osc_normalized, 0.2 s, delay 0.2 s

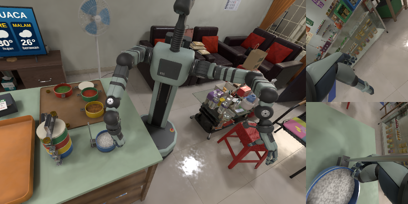R 608 -161 47, 2 -40 -92, 11 91 -40, 0, tips 12 34 104, 20 44 104, 4 44 104, -9 36 47. L 541 519 227, 5 3 -100, -76 -65 -5, 81, tips 13 10 103, 18 -89 104, 3 -89 105, -11 -90 102. Base. Camera 1041 44 810, -74 -8 -67, -24 96 15

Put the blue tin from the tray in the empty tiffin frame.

[0.000, 0.000, 0.000, 0.009, 0.005, 0.000, 1.00, 0.000, -0.044, 0.013, 0.006, 0.019, 0.007, 0.000, 0.018, 0.006, 0.000, 0.000, 0.000, 0.000, 0.000, 0.000, 0.000, 0.000, 0.000, -1.00, 0.000, 0.000, 0.000, 0.000, 0.000, 0.000, 0.000, 0.000, 0.000, 0.000, 0.000, 0.000, 0.000, 0.000, 0.000]
